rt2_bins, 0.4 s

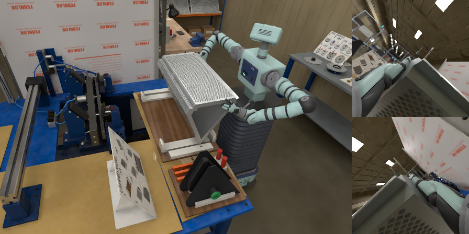R 437 -284 1218, 44 88 16, 84 -47 27, 0, tips 53 82 66, 18 53 79, 4 52 80. L 437 277 1217, 45 -88 16, -84 -47 -27, 0, tips 53 -82 66, 18 -53 79, 4 -51 80. Base. Camera 1090 1257 1984, -28 -73 -62, -95 31 5

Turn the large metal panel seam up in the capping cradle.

0 133 128 142 127 124 127 255 128 127 127 128 128 128 128 128 128 132 128 142 128 125 128 255 128 128 128 128 130 127 128 129 127 128 128 128
